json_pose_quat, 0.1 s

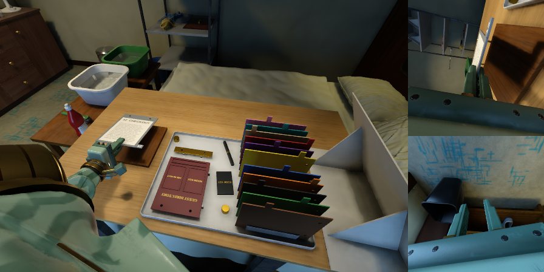R 23 -443 455, 10 -41 -91, 79 59 -18, 30. L 291 549 879, 87 46 -18, -16 -8 -98, 2. Base. Head 39 46. Camera 134 50 1361, 54 44 -72, 63 -78 0
{"right": {"position": [0.023, -0.443, 0.455], "rotation": [0.137, 0.420, 0.881, -0.169], "gripper": 0.030}, "left": {"position": [0.291, 0.549, 0.879], "rotation": [0.550, -0.658, 0.397, -0.327], "gripper": 0.002}, "base": [0.000, 0.000, 0.000], "head": [0.681, 0.802]}

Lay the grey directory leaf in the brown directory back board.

{"right": {"position": [0.023, -0.442, 0.456]}, "left": {"position": [0.291, 0.549, 0.876], "gripper": 0.000}, "head": [0.679, 0.803]}
